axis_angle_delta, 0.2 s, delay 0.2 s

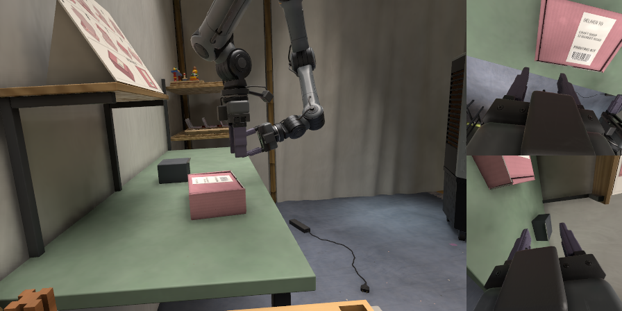R 232 -203 134, 97 2 -26, 26 0 97, 60. L 289 80 162, 0 0 -100, 2 -100 0, 60. Base. Camera 396 766 268, -13 -98 -17, -99 14 -6

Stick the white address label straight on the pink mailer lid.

done
